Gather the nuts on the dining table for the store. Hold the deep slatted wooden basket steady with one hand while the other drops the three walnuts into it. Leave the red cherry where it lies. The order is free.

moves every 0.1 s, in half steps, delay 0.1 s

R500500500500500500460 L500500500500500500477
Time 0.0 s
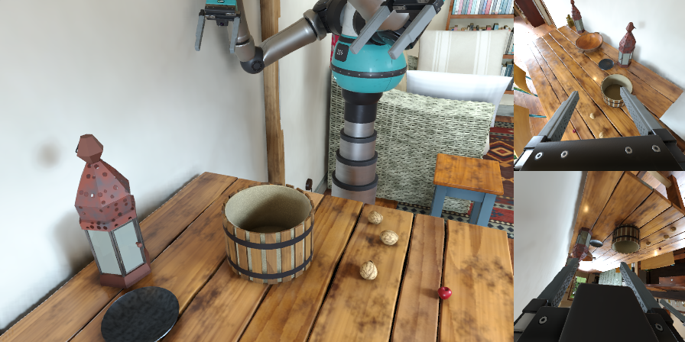C529 R473544498486568428599509490080e495565565 L550533414433562459452505587080e534489476

R503502490502498503500e498498504 L499502498
R506508474503494508500e496494508 L497506495e503494505
R511516456505488514500e497494500 L496510491e506490505
R516524442508482521500e501498484 L493514490500498500500e505494504
R516528435508480526500 L494522487502498499500e499502498
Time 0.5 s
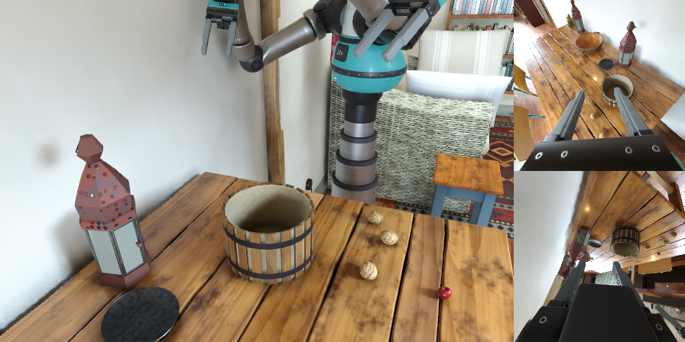C529 R475547490485569430598520499042e495563565 L549535413433562459451505587057e535487477

R514530436510478528500 L492528486502498499500e494510492
R514532444511478529500 L492532486502498499500e491516484
R513532449511478529500 L495538486502496499500e490518482
R513530452510478528500 L497542485502496499500
R512530455510476528500 L497544485502496499500
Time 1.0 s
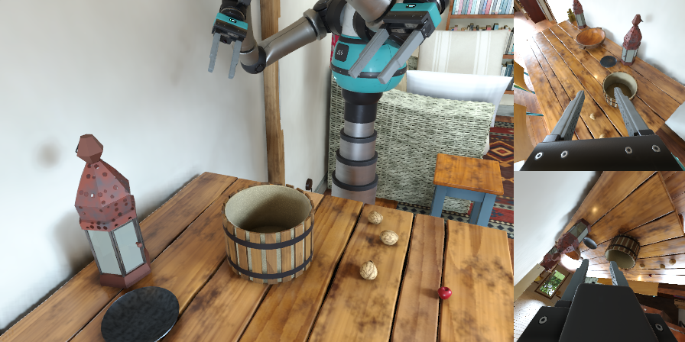C529 R479556474481572433587544523040e496563558 L547545409435563458449504586057e533492473

R510530459510476528500 L498546487502496499500
R508528460508478529500 L499546488502496499500
R508526463508478529500 L500544490503496498500
R509526464511478529500 L502546489
R507526465511478529500 L502546489502496499500
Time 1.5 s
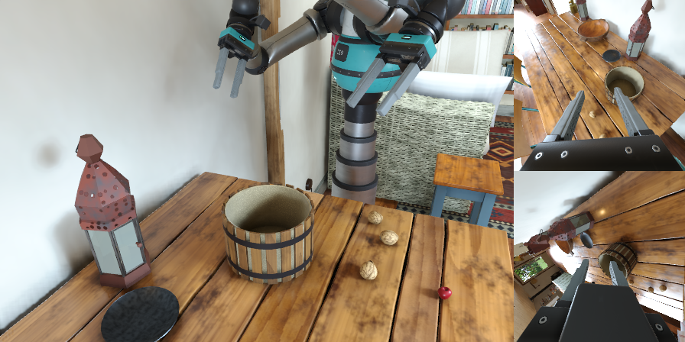C529 R481564463476572435565562545040e497563554 L546557405437565457446503584057e531498467

R507526465510478528500 L502546489502496499500
R507524468510478527500e507502483 L501546492502496496500
R507524468510478528500 L503546490503496498500
R508524470510478528500 L503546490502496499500e501518480
R506522471511478529500 L504546492502496499500
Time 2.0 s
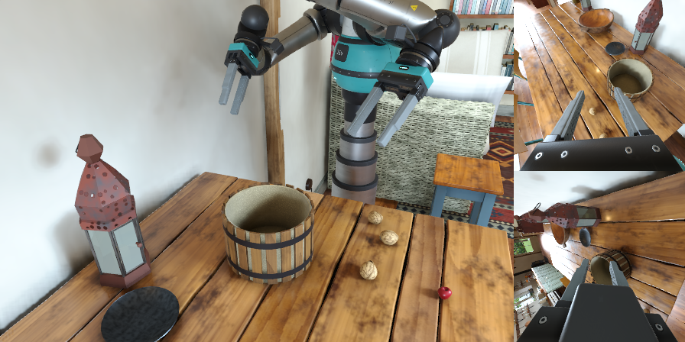C529 R483571454470571437535570562040e499562550 L547570402440567456443502582057e530505461

R505522472511478529500 L504546492503496498500
R505522472510478528500 L506546491503496498500
R505522472510476528500 L506546491502496499500
R505522472510478528500 L504544492502496499500
R506522474511478529500 L504546492503496498500
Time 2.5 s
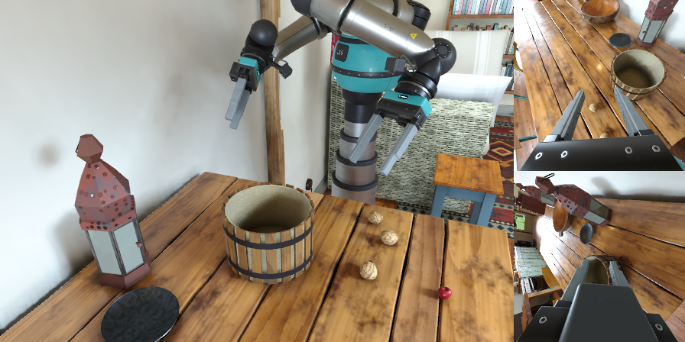C529 R484577446465569437501568573040e500561547 L548583400442568456440501580057e530512456

R504520475511478529500 L507546493503496498500
R504518475511478526500 L507546493500496497500
R504518475511478526500 L507546493500496497500e504524485
R503520476510476528500 L507546493502496499500
R504520475510476528500 L509544491502496499500
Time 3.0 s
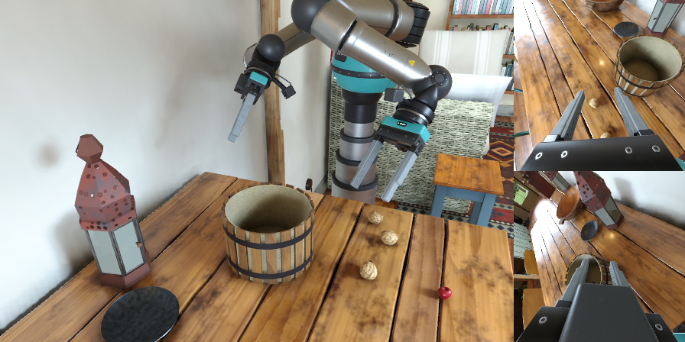C529 R486583439461565435468556576040e501559543 L550596398445570455437501578057e531520451

R504518475511478529500 L509544491503496498500
R503518476511478529500e504486488 L509546491503496498500
R503518476510478528500e502486489 L510544493502496499500
R503516476510478528500 L510540493502496499500
R504518478510478528500 L510536493
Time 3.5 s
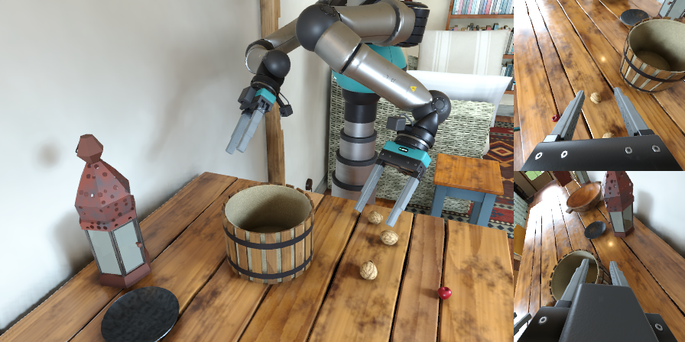C529 R486588432457561433439535571040e502556539 L552608396448572454434500576057e533528447

R502516479510478528500 L510532493502498499500
R502516479511476529500 L508528494
R499516478511478529500 L509524496502498499500
R501514480508480526500 L509520496
R501512484508482521500 L509516496e508506490
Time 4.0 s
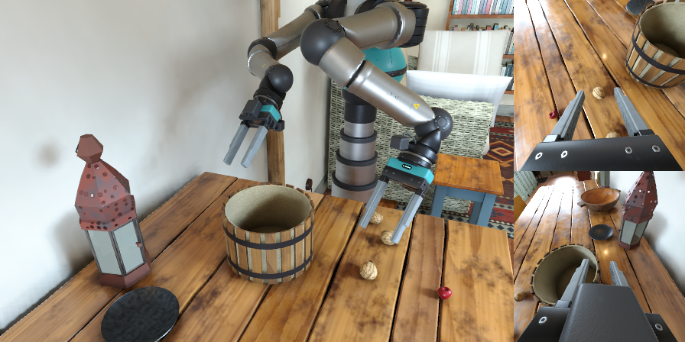C529 R487592426456556429419510558040e504555536 L555615394449573454433500574057e535534444

R501510487506486515500 L508512497500498500500
R500506490505492511500 L506508498
R501502494502496506500 L502506499
R499502498
L501502502
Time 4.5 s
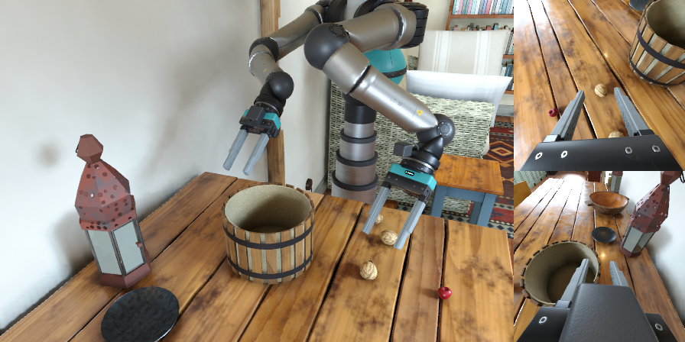C529 R487594424457554428414500552040e505554534 L556618393449573454433500574057e536535443

R500502500 L503500500
hold
hold
R499502498500500500496 L499502498
R497512495 L495512496
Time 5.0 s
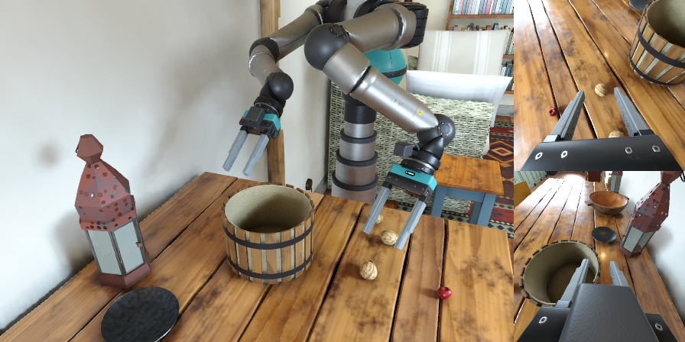C529 R487594424457554428414500552036e505554534 L556618393449573454433500574057e536535443

R495524489500500500496 L490526492500500500496
R490540482 L484540487
R488554476500500500496e532514473 L480550485500500500496
R487552478 L482548485
R490540482500500500496 L486540488499500498496
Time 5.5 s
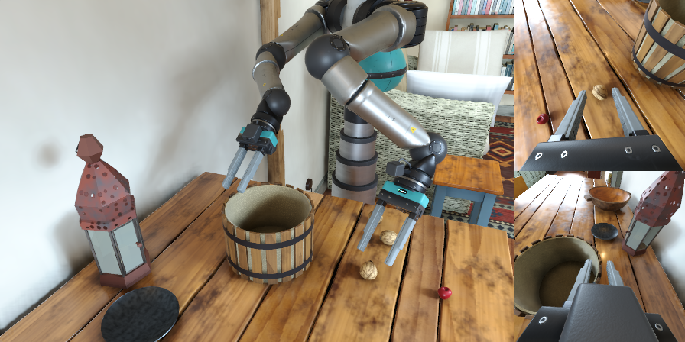C529 R484605419457554428414500552028e511558528 L552628390449573454433500574049e537542443

R492530489 L490530490
R494522492500500500496 L491520494500500500496
R498512494 L498512497
R500506497500500500496 L499504498500500500496
L499502498
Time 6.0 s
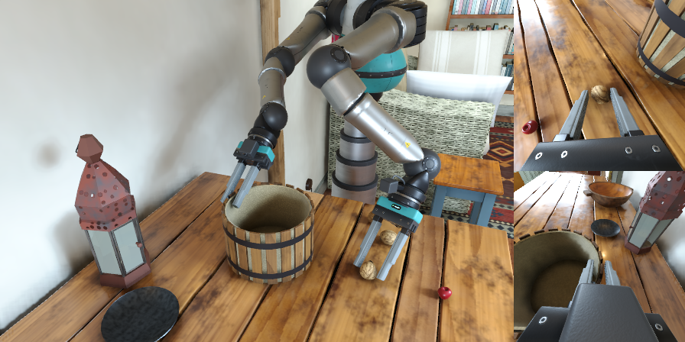C529 R483610417457554428414500552016e516560525 L550634388450573454433500574037e537546443

R498502501500500500496 L497500500500500500496
L498500501
R498500501500500500497 L500500500500500500496
hold
R498502501501500502497 L500500500500500500496
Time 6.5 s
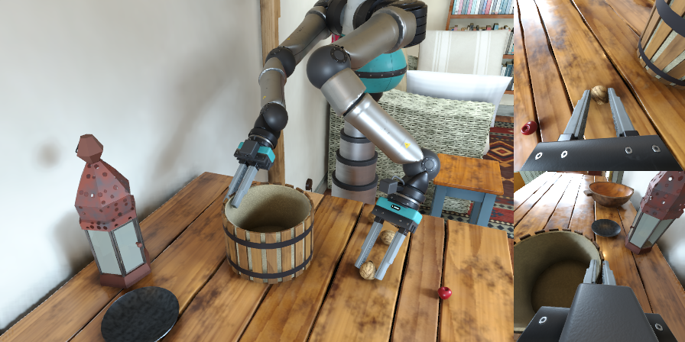C529 R483610417457554428414500552010e516560525 L550634388450573454433500574033e537546443

hold
R498502501
L500498500
L500482500
L500462500e494468499
L498438501e493450500
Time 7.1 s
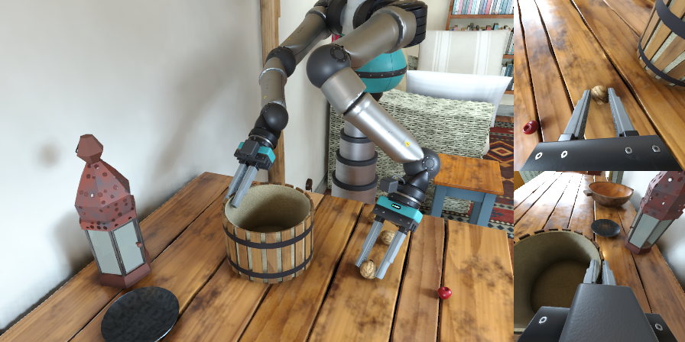C529 R483610417456554428414499552010e516560525 L550631388450573454433500574033e536542443

L500418500e487436506
Re498500501 L497404500500504500500e488432511
L494398502500510500500e490432514
L480402509502512499500e485434528
L460412516502514499500e480436541
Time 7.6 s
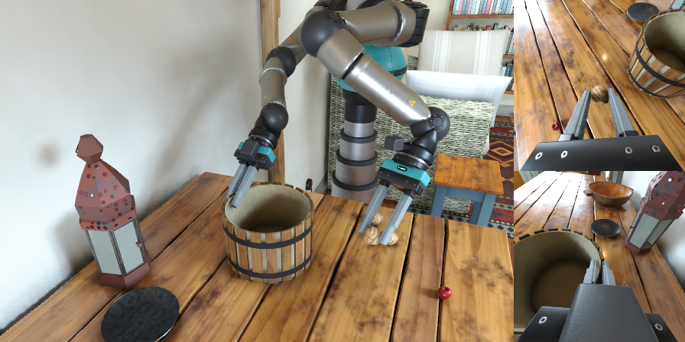C529 R483610417456554428414499552010e517560525 L549606389448573456436500577033e533524447

L436432528500516500500
L420456536500516500500
L408482543500516500500
L405502545500516500500
L406520544500518500500e474504557
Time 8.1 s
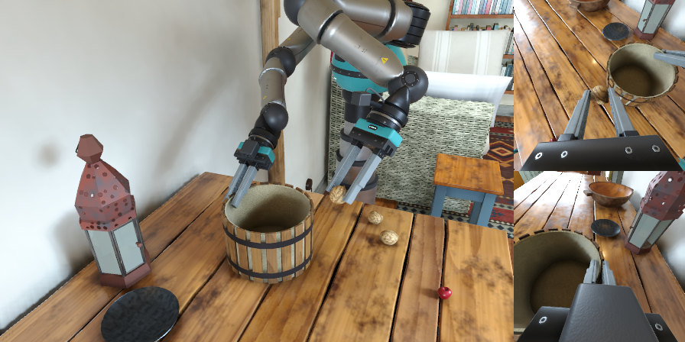C529 R483610417456554428414499552010e516560525 L530593399443574465448501585033e524516465

L410536542503518500500e479514544
L417552534502516499500e481532535
L426562527500514500500e484542523
L445562519500510500500e491542509
L463558509500508500500e494540502
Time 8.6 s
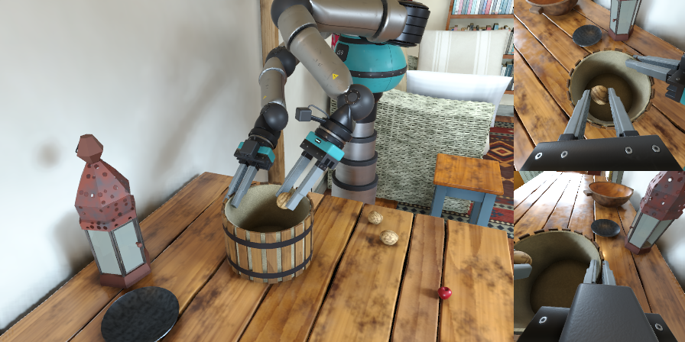C529 R483610417456554428414499552010e516560525 L507606408438574474461500592033e520524474

L477546502e498532494
L487532499500502500500
L494516499
hold
hold
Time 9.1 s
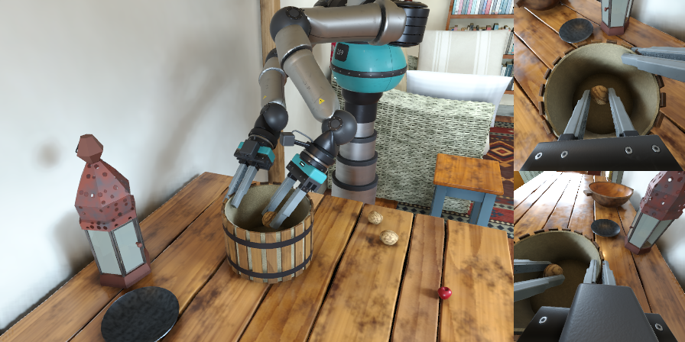C529 R483610417456554428414499552010e516560525 L502615409438574476464500593033e520529473

L500496500500500500524
L502492499
L507482500
L516468501
L533446506500500497500
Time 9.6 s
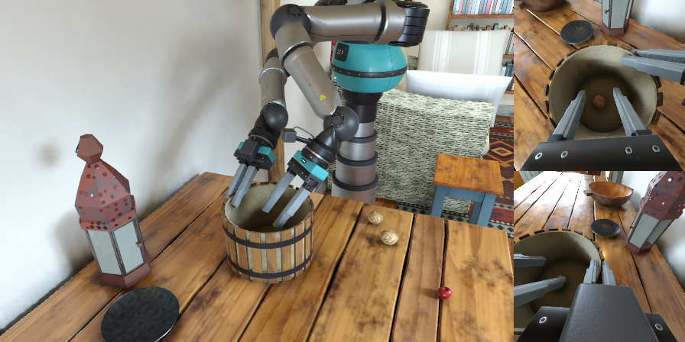C529 R483610417456554428414499552010e516560525 L504611409438574476464500593057e520527473

L551434510502502496500
L575440516502504496500e510454490
L593458520502502496500e514468475
L601480525504502495500e515486465
L604500527503504493500e515506452
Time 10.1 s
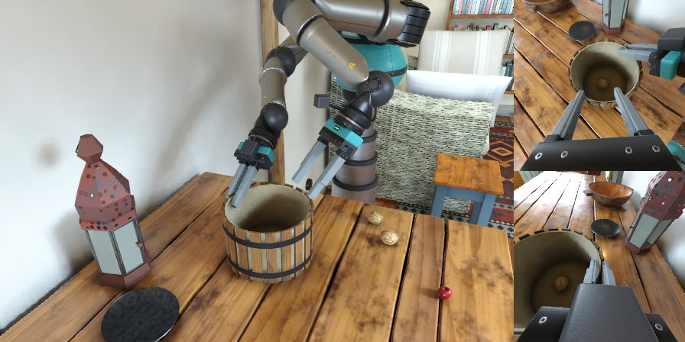C529 R483610417456554428414499552010e516560525 L526597414440577478466500594057e522517470

L604516530503504493500e517524444
L602528531e522538433
L599536533502502496500e528550429
L597542534503504493500e535556429
L593546538503504493500
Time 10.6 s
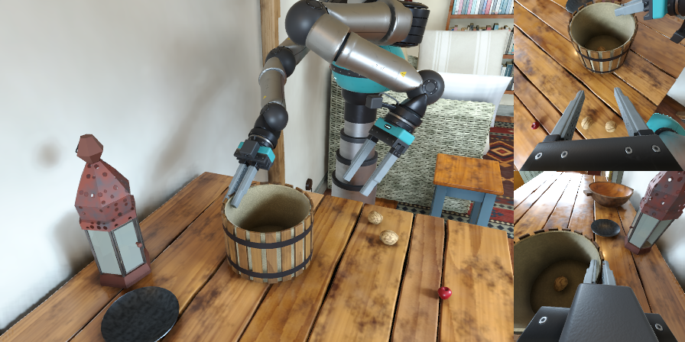C529 R483610417456554428414499552010e516560525 L554605422444580481468500595057e529528451

L585548538501504494500
L572546540502502496500
L555542537502502496500
L534532530
L519522523
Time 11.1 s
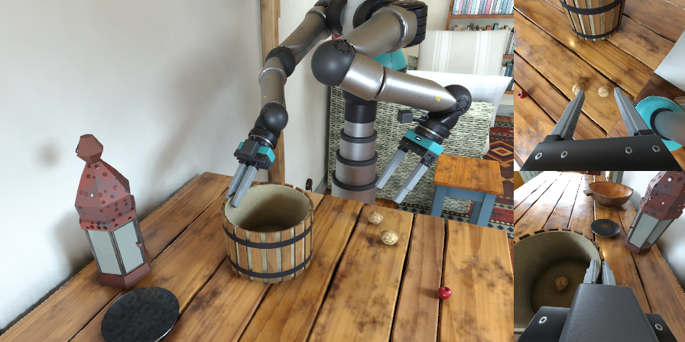C529 R483610417456554428414499552010e516560525 L571617432446582483470500595057e540545440

L508512514
L501504504502500499500
L498502501
hold
hold
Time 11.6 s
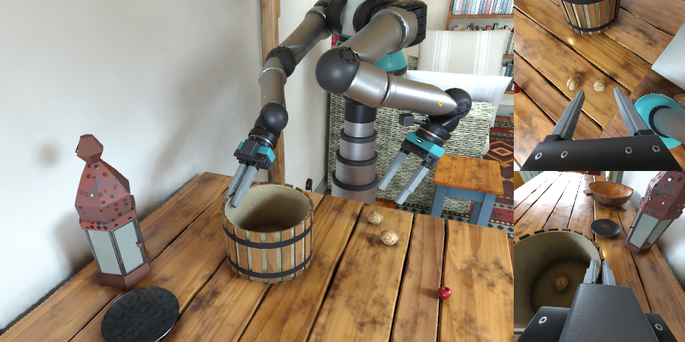C529 R483610417456554428414499552010e516560525 L573618434446583483470500595057e541546439

hold
L493512497
L486524498500500500496
L479540495
L475550493500500500496
L477548494
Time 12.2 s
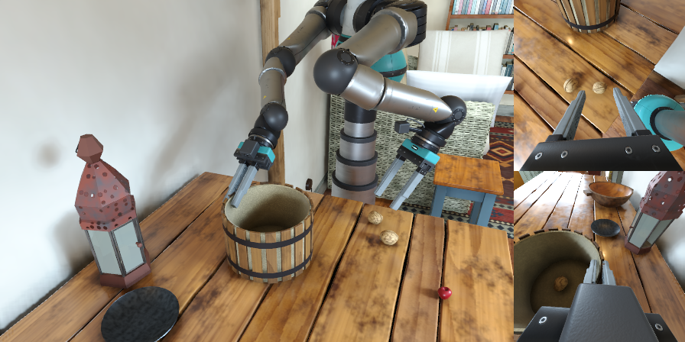C529 R483610417456554428414499552010e516560525 L569625433446583483470500595050e540548441

L480540497499500498496
L485530496e487518519
L490520497500500500496e488520518
L494512499e495514511
L499506498500500500496
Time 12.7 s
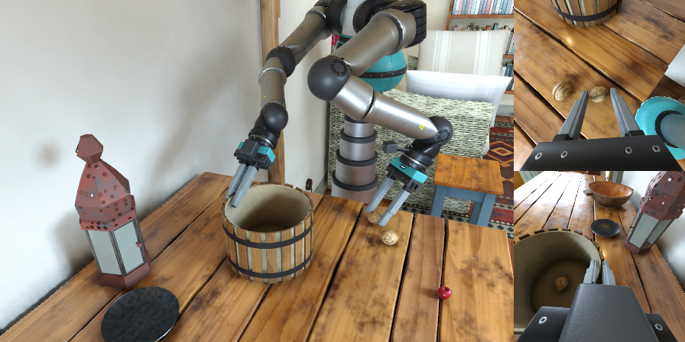C529 R483610417456554428414499552010e516560525 L565634432446583483471500596042e538552445

L500502500
L500502500500500500496
hold
L500500500500500500496
hold
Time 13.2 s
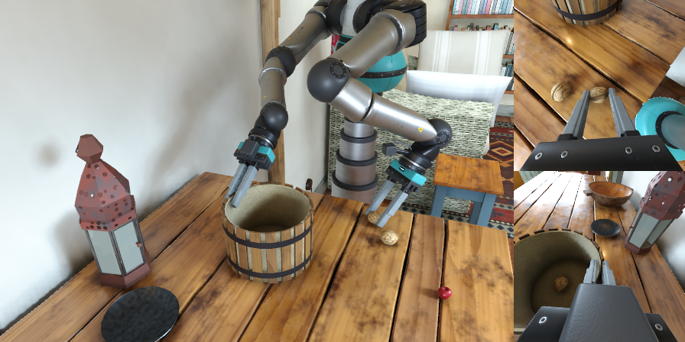C529 R483610417456554428414499552010e516560525 L565634432446583483471500596035e538553445

L500500500500500500496
L499498498
L499482498
L498460497
L495432493
L493412490
